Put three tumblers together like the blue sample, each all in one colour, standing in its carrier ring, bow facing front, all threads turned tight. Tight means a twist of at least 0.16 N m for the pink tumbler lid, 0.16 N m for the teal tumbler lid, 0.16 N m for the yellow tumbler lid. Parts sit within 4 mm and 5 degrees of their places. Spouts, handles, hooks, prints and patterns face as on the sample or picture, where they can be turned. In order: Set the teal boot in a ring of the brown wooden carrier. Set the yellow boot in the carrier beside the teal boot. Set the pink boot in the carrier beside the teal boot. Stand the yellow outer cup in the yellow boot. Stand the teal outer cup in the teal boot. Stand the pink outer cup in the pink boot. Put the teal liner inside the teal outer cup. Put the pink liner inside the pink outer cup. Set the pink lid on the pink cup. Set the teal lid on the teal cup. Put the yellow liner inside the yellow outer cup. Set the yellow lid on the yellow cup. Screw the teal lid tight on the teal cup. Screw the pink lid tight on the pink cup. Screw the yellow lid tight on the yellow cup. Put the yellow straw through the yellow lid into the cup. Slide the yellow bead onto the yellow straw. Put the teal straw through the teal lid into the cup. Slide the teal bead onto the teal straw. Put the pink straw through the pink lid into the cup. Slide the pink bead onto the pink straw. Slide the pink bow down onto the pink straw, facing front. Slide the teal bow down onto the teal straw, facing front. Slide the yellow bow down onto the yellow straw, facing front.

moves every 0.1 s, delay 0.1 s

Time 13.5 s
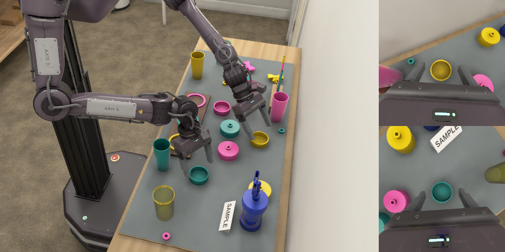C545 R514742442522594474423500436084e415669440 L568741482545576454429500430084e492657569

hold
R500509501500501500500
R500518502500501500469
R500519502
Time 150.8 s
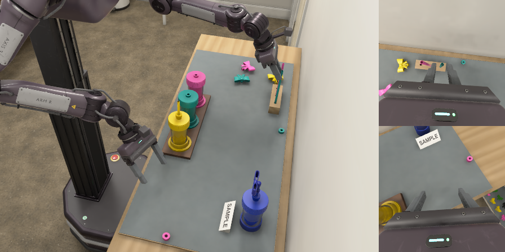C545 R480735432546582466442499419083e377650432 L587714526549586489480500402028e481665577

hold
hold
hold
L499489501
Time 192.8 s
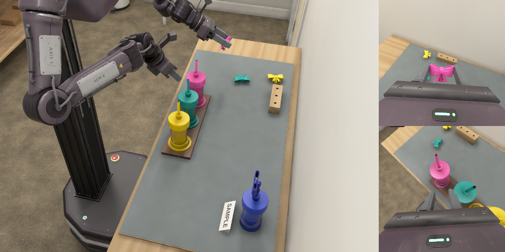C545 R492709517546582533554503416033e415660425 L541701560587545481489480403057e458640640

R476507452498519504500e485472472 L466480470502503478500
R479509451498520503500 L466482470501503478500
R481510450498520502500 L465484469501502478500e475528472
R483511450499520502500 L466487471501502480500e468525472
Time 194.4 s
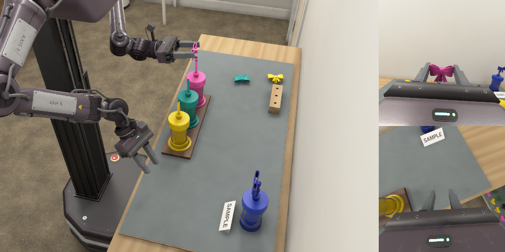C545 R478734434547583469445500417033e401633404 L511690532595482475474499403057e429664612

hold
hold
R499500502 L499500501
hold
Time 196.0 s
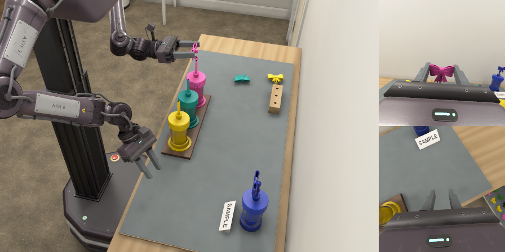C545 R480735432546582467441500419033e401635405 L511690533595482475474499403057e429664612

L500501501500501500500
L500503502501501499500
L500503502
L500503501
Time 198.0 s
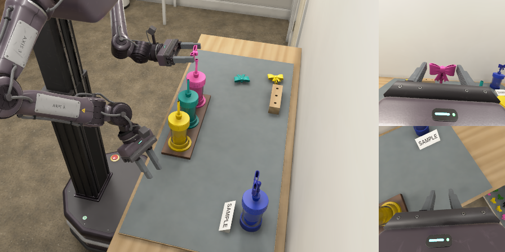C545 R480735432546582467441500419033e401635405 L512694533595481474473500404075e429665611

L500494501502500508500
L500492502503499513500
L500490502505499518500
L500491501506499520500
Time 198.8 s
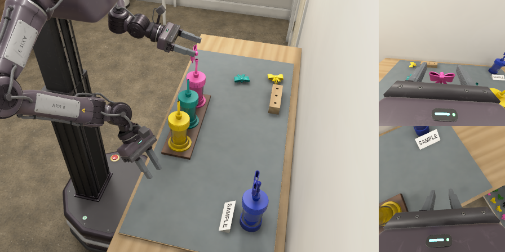C545 R480735432546582467441500419033e401635405 L512688533593526476475500403075e429659620

L500500501504499516460
L499500501503499512460
L498500501502500508460
L499500501501500504500
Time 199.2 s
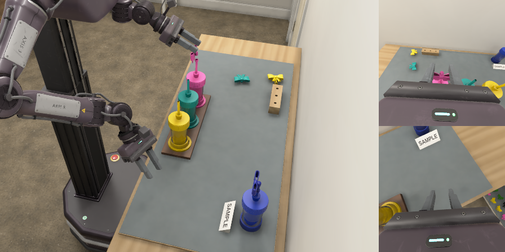C545 R480735432546582466441500419033e401635405 L512688533584550480477500403028e428661617

hold
hold
hold
hold
L498504501
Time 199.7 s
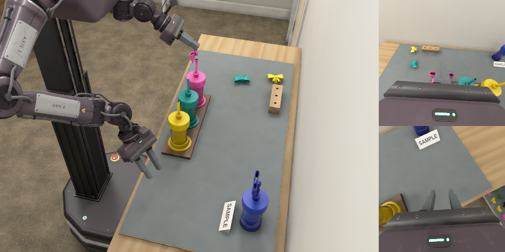C545 R480735432546582467441500419033e401635405 L512688533582553480477500403000e428662616

L498509501
L499511501
L500511501
L500512501
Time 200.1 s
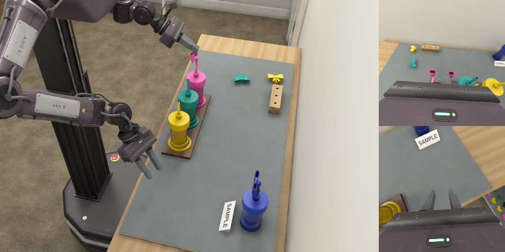C545 R480735432546582467441500419033e401635405 L512691533583553480477500403000e428661616

L500512501
L500512501
L499512501
L499512502
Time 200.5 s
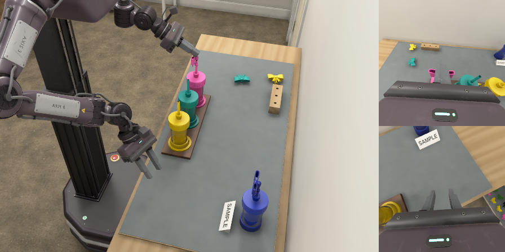C545 R480735432546582467441500419033e401635405 L513696533583553480477500403000e429661617

L499511502
L499507501
hold
hold
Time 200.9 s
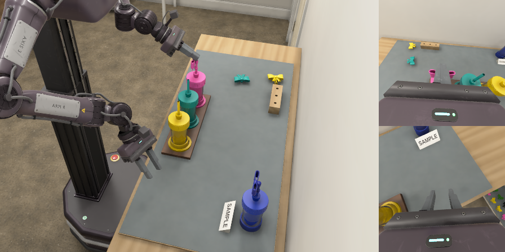C545 R480735432546582467441500419033e401635405 L513699533583552480477500403000e429661617

hold
L498493502
L500484502502500501500
L507480506506502503500
L514483512511505506500
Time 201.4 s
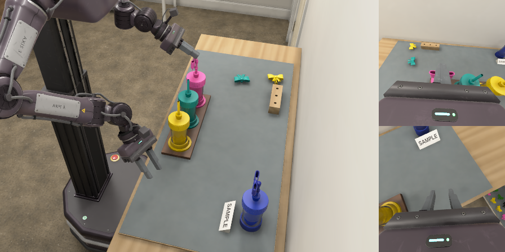C545 R480735432546582467441500419033e401636405 L513696533582553481477501403000e429661617

L524493518516508509500
L532504523519510510500
L535511524520511511500
L534515525520512512540e503505493
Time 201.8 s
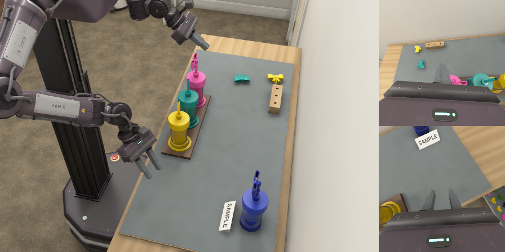C545 R480735431546582467441500419033e401635405 L523693540573567485465518408000e437662618

L532519526519512513540e479517467
L528523525518513513540e481523452
L527525523516514513540e498521449
L528526522515515514540
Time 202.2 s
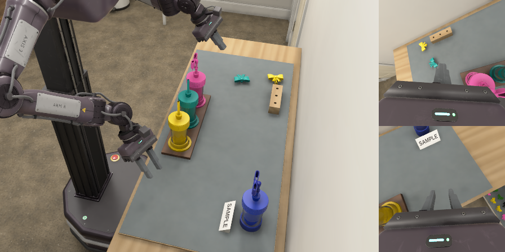C545 R480735432546582466441500419033e401635405 L537702551556582495443534425000e435668607

L527528522514516515540
L526531521514516515540
L524533520513516515540
L521534519511517515529
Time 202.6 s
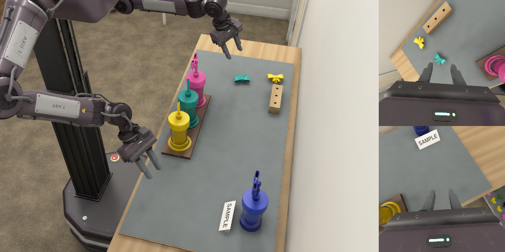C545 R480735431546582467441500419033e401635405 L549715560535593503420532449052e446673590

L516536515510517516500
L513538513509517516500
L509537510507515515500
L505534507506513513500
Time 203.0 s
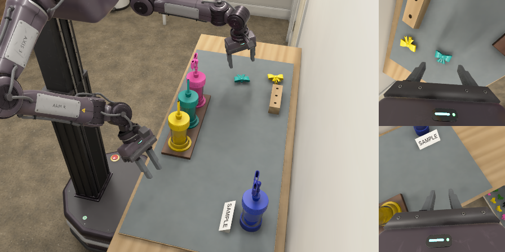C545 R480735432546582467441500419033e401635405 L558731567513598512404516476081e464671586

L501525505504510510500
L499515504502507507500
L498507502
hold
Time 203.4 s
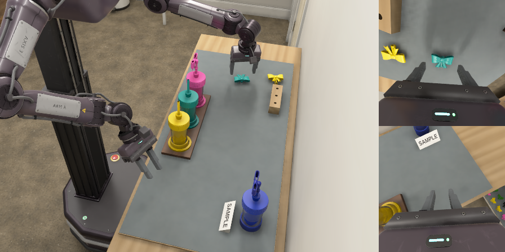C545 R480735432546582466441500419033e401635405 L559743569499599517400500492081e475668584

hold
hold
hold
hold
hold
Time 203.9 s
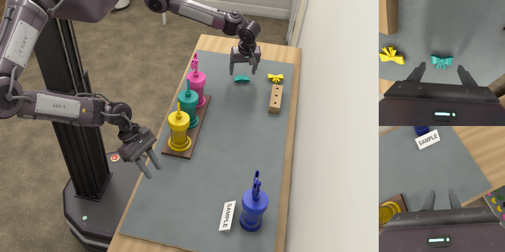C545 R480735432546582467441500419033e401635405 L559743569499599517400500493081e475668584

L499500500
hold
hold
hold
L500505500
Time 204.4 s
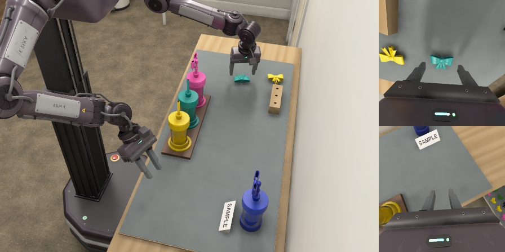C545 R480735432546582467441500419033e401635405 L559743569499599517400500493081e475668584

L500512500500501500500
L500516500
L500518500500500500476
L499515501
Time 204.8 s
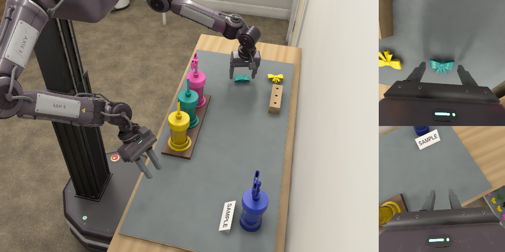C545 R480735432546582467441500419033e401635405 L559749569499599517400500494081e477667584

L499510501
L499505501
hold
hold
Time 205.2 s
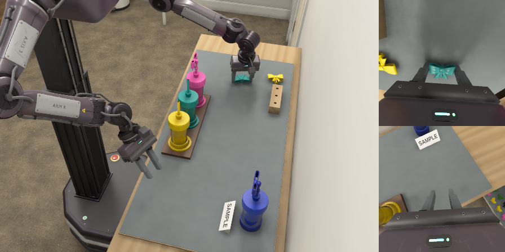C545 R480735432546582467441500419033e401635405 L559753569499598517400500493058e479666583

hold
L499492497499498498500
L499483491498496495500
L499474482495492490500
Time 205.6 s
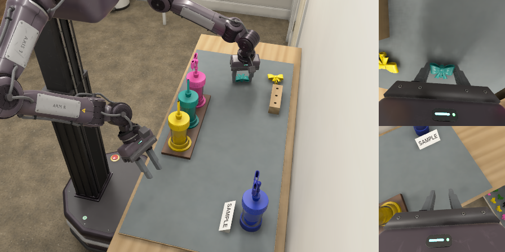C545 R480735432546582466441500419033e401635405 L559751568501599516400502491057e478666583

L498468475492487485500
L496465471490485483500
L495465470489485483500
L494465470489484483500
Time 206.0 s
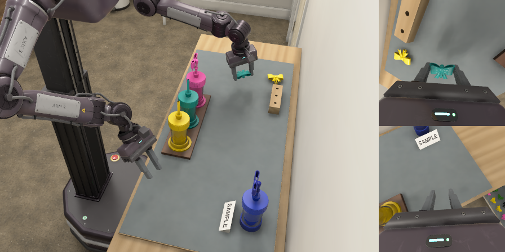C545 R480735432546582467441500419033e401635405 L559737556521598507407522472057e465671584

L493464471488484483500
L491464472487485483500e476502510
L489465473487485483500
L487465474486485483500
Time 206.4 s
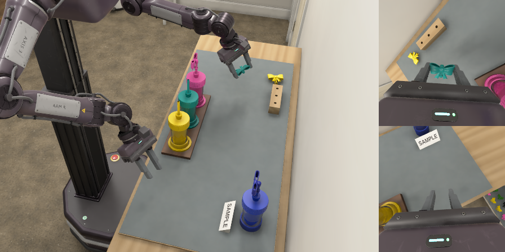C545 R480735432546582467441500419033e401635405 L556721543545589497424536446057e453673588

L485465474485486484500
L482466475485487484500
L480467476484487484500
L477468477483488485500e497500501
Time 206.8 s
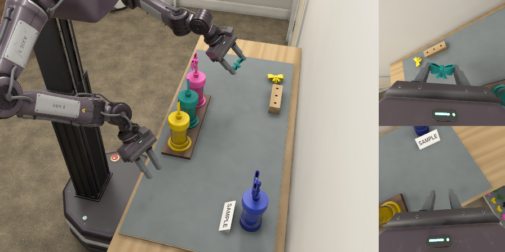C545 R480735432546582467441500419033e401635405 L549706531567574491448538423057e450671598

L474469478484489485500e489503491
L470471480484490484500e483504488
L468473481483491484500e479503489
L465477481483492485500e476501491
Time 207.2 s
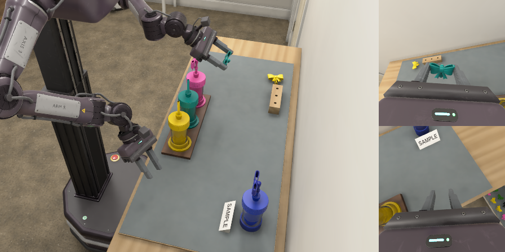C545 R480735431546582467441500419033e401635405 L537693521584553487470526408057e446672596

L462481481483494485500e476499494
L459488482484497486500e478498499
L458495483486500487500
L461502485489502489500
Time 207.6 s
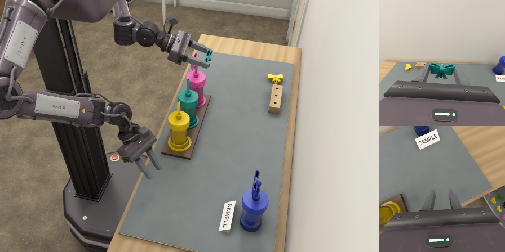C545 R480735432546582467441500419033e401635405 L520686512594530483480508402057e435672594

L467508488492503491500
L476510492495503494500e486498499
L483510494497502497500e484497498
L489509496498502498500e489498498
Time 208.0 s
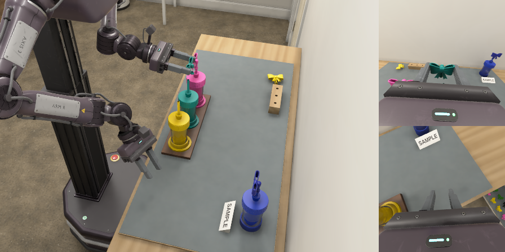C545 R480735432546582467441500419033e401636405 L507689506596516478477500403057e428671594

L492507498499502498500
L495504500
hold
hold
